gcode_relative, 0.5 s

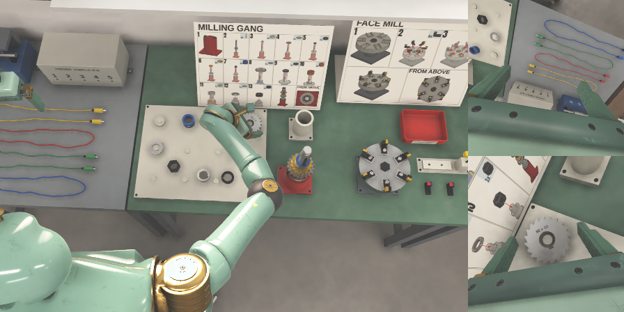R 585 -416 38, 31 -53 -79, -87 -49 -1, 98. L 481 156 415, 0 0 -100, 0 100 0, 110. Base. Camera 11 -350 1301, 34 0 -94, -5 -100 -1

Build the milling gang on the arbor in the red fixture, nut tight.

T1 G91 G1 X-0.6 Y0.3 Z-14.0
